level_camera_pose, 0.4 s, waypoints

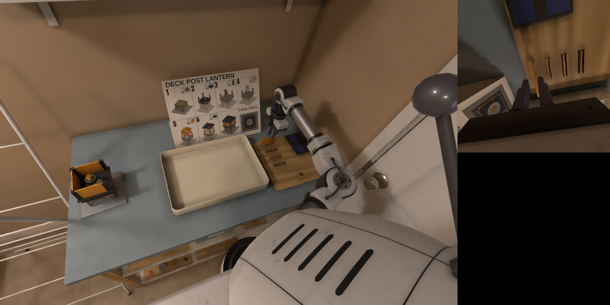R 253 711 643, 0 100 0, 34 0 -94, 18. Base. Camera 789, 7 80 60, 100 -9 0
R563678411500600500534500406018 B500500500

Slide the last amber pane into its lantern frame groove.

R563684411500600500534500406018
